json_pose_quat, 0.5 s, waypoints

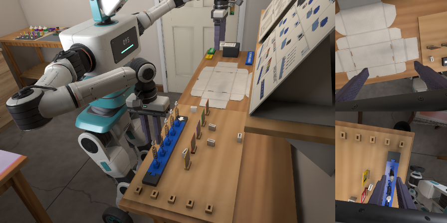R 375 -289 162, 1 0 -100, -100 -3 -1, 28. L 466 362 284, 0 0 -100, 0 -100 0, 128. Base. Camera 692 -838 700, -35 75 -56, 93 37 -8
{"right": {"position": [0.375, -0.289, 0.162], "rotation": [0.002, -0.719, 0.695, -0.002], "gripper": 0.028}, "left": {"position": [0.466, 0.362, 0.284], "rotation": [0.001, 1.000, 0.001, 0.000], "gripper": 0.128}, "base": [0.000, 0.000, 0.000]}

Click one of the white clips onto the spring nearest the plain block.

{"right": {"position": [0.426, -0.227, 0.199], "rotation": [-0.002, -0.689, 0.725, -0.002]}, "left": {"position": [0.466, 0.361, 0.284]}}
